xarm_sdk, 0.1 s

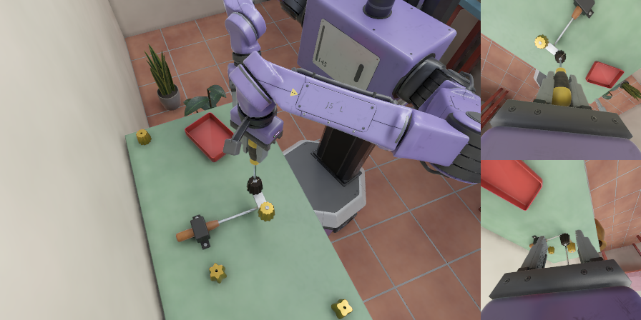R 409 -44 206, 22 36 -91, -85 52 0, 56. L 495 96 265, 0 -1 -100, 23 -97 1, 28. Base. Camera 713 376 823, -27 -43 -86, -81 58 -3
right.set_servo_cartesian([408.8, -44.2, 206.3, -180.0, 24.8, -121.3])
right.set_gripper_position(507)
left.set_servo_cartesian([494.9, 95.7, 265.4, 179.4, 0.0, 13.4])
left.set_gripper_position(257)
base.move(0.0, 0.0, 0.0)

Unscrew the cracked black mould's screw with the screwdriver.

right.set_servo_cartesian([408.4, -44.1, 206.3, -180.0, 24.8, -121.3])
left.set_servo_cartesian([494.8, 94.5, 265.5, 179.0, 0.3, -19.1])
left.set_gripper_position(0)
